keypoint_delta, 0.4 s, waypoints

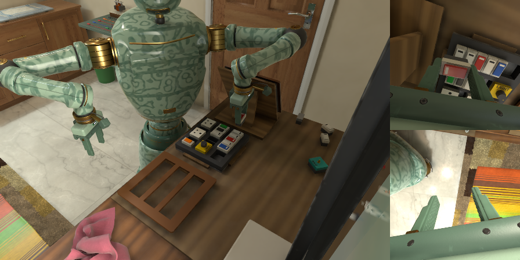R -356 629 675, 0 100 0, -27 0 -96, 57. L 173 602 807, 6 100 5, -53 8 -85, 45. Base. Camera 740, -1 64 77, 100 1 0

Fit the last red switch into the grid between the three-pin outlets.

R500500500499500498499499498 L444510522473497536511503456 B500500499
